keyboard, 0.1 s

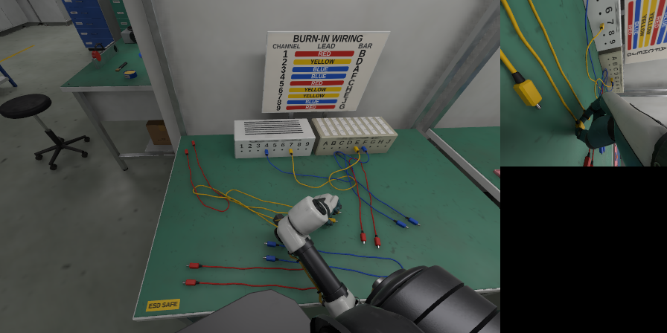R 272 601 337, 59 80 -12, 20 0 98, 1, tips 15 35 124, 16 59 125, 7 44 66, -10 40 59, -21 40 53. Base. Head -25 44. Camera 1435, 1 72 69, 100 -2 0

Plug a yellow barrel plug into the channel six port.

> r3 i1 e1 x1 thumb 1 4 -2 index 1 -4 -2
